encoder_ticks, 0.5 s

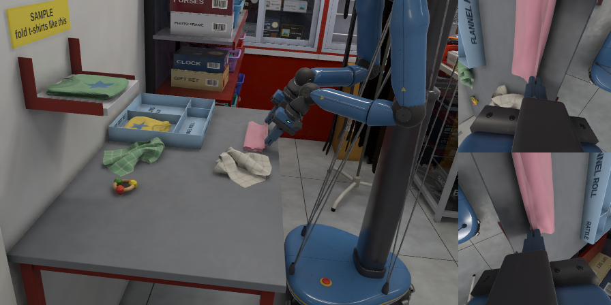R joints -32 -22 115 -18 -65 -55, 384 -102 860, 54 0 -84, 84 0 54, 2. L joints -32 -22 114 -18 -65 -54, 383 100 857, 54 0 -84, -84 0 -54, 2. Torso joints 756. Base. Camera 448 1448 1443, 5 -90 -43, -99 -9 7
1688,1797,3356,1844,1303,1421,2,1682,1796,3349,1841,1307,1433,2,756,0,0,2048

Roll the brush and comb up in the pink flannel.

1688,1796,3344,1842,1315,1425,17,1683,1798,3340,1840,1310,1433,17,756,0,0,2048
